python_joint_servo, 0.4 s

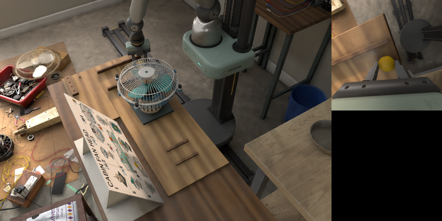R joints 2 26 -11 137 15 18 78, 378 -69 853, 0 0 -100, -97 25 0, 45. Torso joints 530. Base. Camera 744 1024 1797, -27 -60 -76, -89 45 -4
arm.servo_j([0.033, 0.451, -0.187, 2.385, 0.266, 0.321, 1.369])
arm.gripper.move(0.045)
torso.move(0.530)
base.move(0.000, 0.000, 0.000)

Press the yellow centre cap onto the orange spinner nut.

arm.servo_j([-0.045, 0.351, -0.254, 2.379, 0.215, 0.429, 1.433])
arm.gripper.move(0.035)
